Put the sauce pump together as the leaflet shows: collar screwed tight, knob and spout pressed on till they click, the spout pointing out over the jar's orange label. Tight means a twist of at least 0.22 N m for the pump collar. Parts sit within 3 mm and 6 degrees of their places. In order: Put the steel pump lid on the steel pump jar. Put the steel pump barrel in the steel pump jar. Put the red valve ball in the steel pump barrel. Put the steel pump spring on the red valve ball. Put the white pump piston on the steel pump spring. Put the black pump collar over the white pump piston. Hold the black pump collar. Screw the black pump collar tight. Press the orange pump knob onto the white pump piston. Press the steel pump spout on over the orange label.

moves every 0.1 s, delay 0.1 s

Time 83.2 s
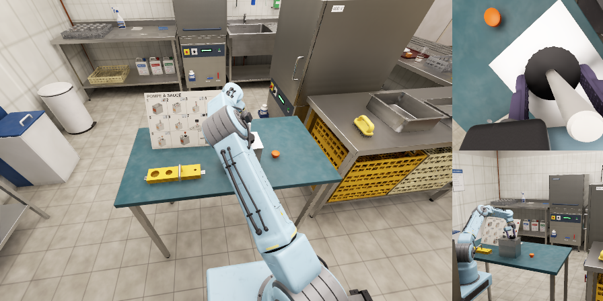C544 R529642415541589479456500410056e499579344

R510503492501551499500
R508503492501546499500
R505503492501538499500
R503503494501528499500
R502503496501519499500
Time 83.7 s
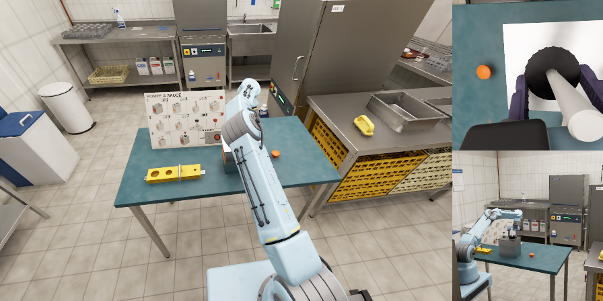C544 R533642411510589456403500476056e512588353

R501503497501514499500
R500503498500511499500
hold
hold
R500502499500505499515
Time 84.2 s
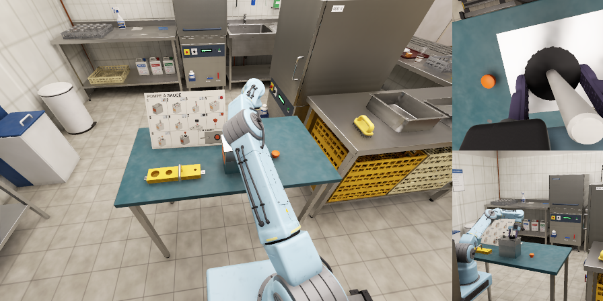C544 R533642410506589455401500486056e513587354

R501501499
R502500500500501499500
R504499502500495500500
R503500506500484500500
R500500508500472500500
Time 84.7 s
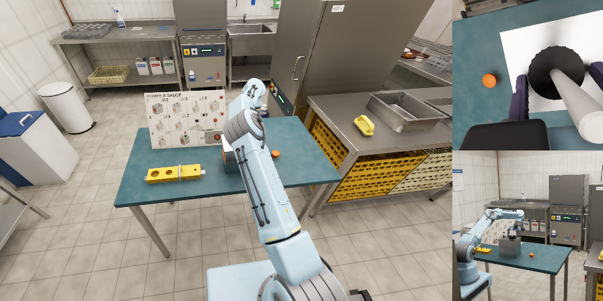C544 R535642411511589456403501477071e513588354

R494500510500461500500
R492500511500454500500
R491500510500459499500
R492497507500469499500
R490485507500483500500
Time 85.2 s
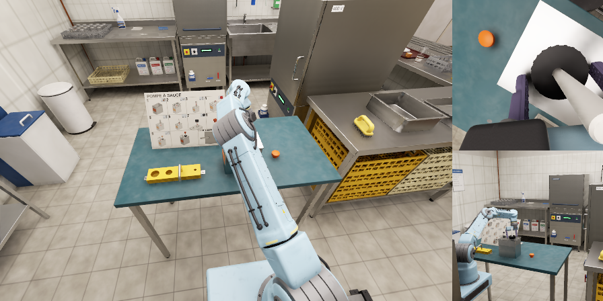C544 R531642416537589474442501419071e504584349

R488471507
R496459502501499502500
R507454496503498505483
R521460489505497508500
R533475485505497509500
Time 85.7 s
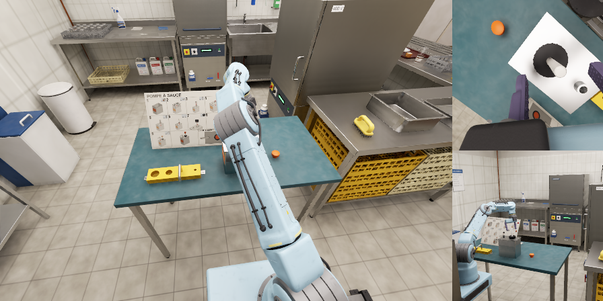C544 R533621415533593481448501414060e508572344

R538502487504498509500
R539525492504498508500
R536539500504497507500
R534542505504497507500
R530544510503498507500
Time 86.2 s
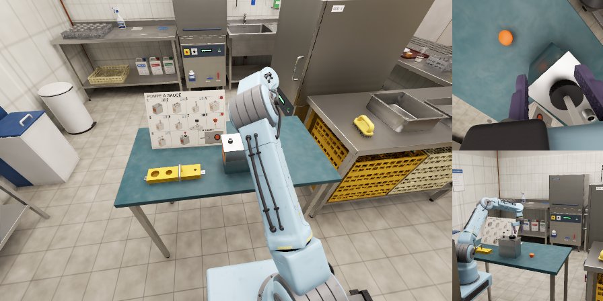C544 R553634412519598490453500412054e518564342

R528546514503498507500
R524545517504498507500
R521545520504498507500
R519547523503497507500
R517546523503497507500
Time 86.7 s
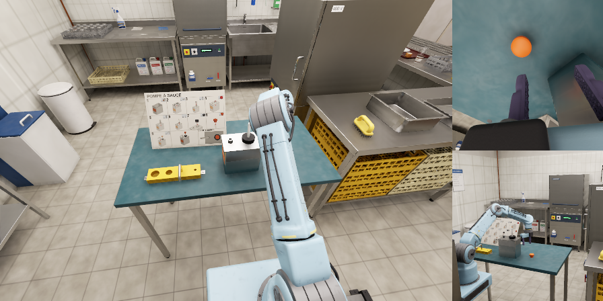C544 R566659422506600497456500410054e533579354

R512540518503498506500
R507532512503498504500
R502518507502499502500
R500505502501500501500
R500500500
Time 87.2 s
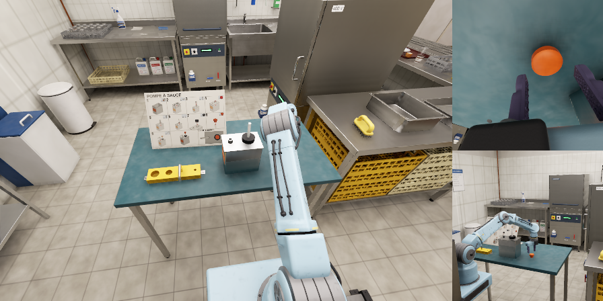C544 R570673428500600500458500409054e540590358

hold
R500502500
R499508499
R499515499
R499518499
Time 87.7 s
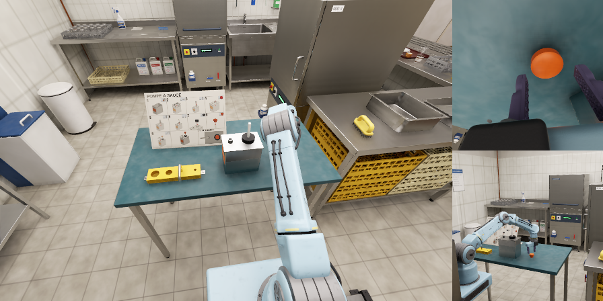C544 R570676427500600501459501409054e540590359

R500516498500500500495
R500511497
R499505498
R499501499
hold
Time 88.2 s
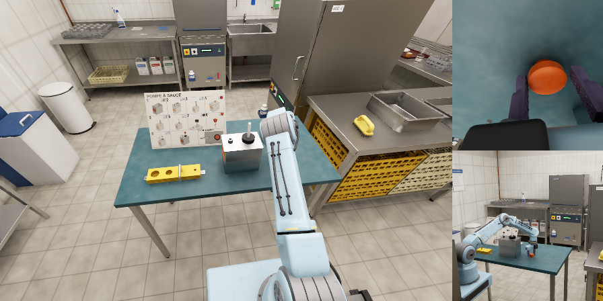C544 R569682426500600501459501409049e540594360

hold
R500500500500500501496
hold
hold
R499500500500500500460
R499500499500500500460
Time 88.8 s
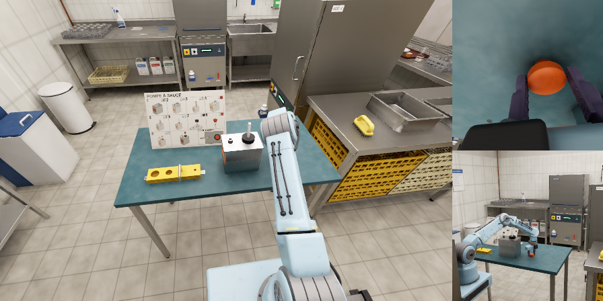C544 R569682426499600501459500409043e540593360

R500500499500500500490
R500500500500500500490
R500500500500500500490
R500500500
hold
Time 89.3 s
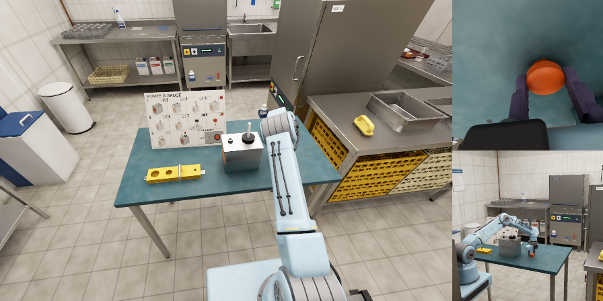C544 R569682426499600501459500409040e540593360

hold
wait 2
R497485499
R493468498
R487456496
R484452494
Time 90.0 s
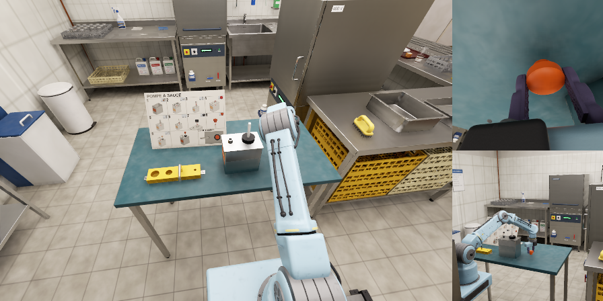C544 R567672426499600501459500409040e539588358

R482449494
R481449494
R479450493
R478451492499500499500
R476452492
